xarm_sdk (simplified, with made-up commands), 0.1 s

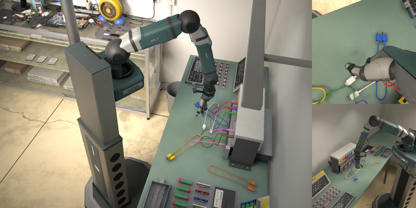R 417 -264 69, -37 -47 -80, 50 62 -60, 0, tips 55 46 117, 21 45 120, 5 40 64. Base. Camera -527 -981 1255, 46 56 -69, 77 -63 0
arm.set_servo_cartesian([416.6, -263.9, 69.0, -143.0, 0.3, 141.1])
arm.set_gripper_position(0)
arm.move_thumb(54.6, 45.9, 116.7)
arm.move_index(20.9, 45.2, 119.5)
arm.move_middle(5.5, 40.2, 64.1)
base.move(0.0, 0.0, 0.0)

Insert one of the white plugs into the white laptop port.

arm.set_servo_cartesian([414.9, -284.4, 52.9, -143.0, -0.2, 133.6])
arm.move_thumb(54.6, 44.9, 116.8)
arm.move_index(21.0, 45.8, 120.2)
arm.move_middle(5.5, 40.2, 64.0)
